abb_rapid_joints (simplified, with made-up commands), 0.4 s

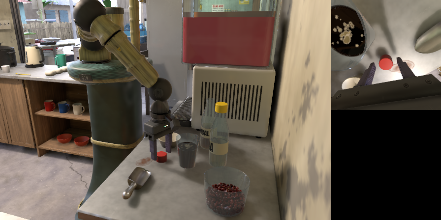R joints -29 72 39 92 -65 41 -143, 366 429 30, -1 1 -100, 90 -44 -1, 60. Torso joints 792. Camera 1114 689 465, -90 -29 -33, -31 95 0
MoveAbsJ [-29.0,71.9,39.5,92.4,-64.6,41.1,-143.0], v10, fine, tool0;
g_MoveTo 59.6;
Set_torso [792.5];

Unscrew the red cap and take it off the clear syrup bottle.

MoveAbsJ [-23.8,62.8,44.5,98.0,-59.0,45.6,-146.8], v300, fine, tool0;
